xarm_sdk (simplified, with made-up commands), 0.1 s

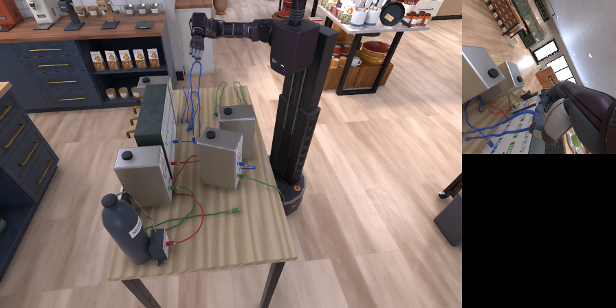R 515 -134 1300, 39 14 -91, 36 89 29, 0, tips 14 27 91, 16 41 92, 6 38 53, -8 36 47, -18 35 43. Base. Camera 1014 869 1830, -40 -58 -71, -82 57 0
arm.set_servo_cartesian([514.7, -133.8, 1299.9, 162.5, 17.3, 152.8])
arm.set_gripper_position(3)
arm.move_thumb(14.0, 26.6, 90.6)
arm.move_index(16.2, 41.1, 91.6)
arm.move_middle(5.6, 38.0, 52.7)
arm.move_ring(-8.5, 35.7, 47.2)
arm.move_little(-18.4, 35.4, 42.7)
base.move(0.0, 0.0, 0.0)

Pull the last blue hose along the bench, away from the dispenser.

arm.set_servo_cartesian([515.6, -132.3, 1291.4, 162.5, 17.2, 152.8])
arm.set_gripper_position(0)
arm.move_thumb(15.3, 33.1, 87.6)
arm.move_index(17.5, 35.3, 87.7)
arm.move_middle(5.6, 38.0, 52.6)
arm.move_ring(-9.0, 35.2, 46.8)
arm.move_little(-18.1, 35.4, 42.7)
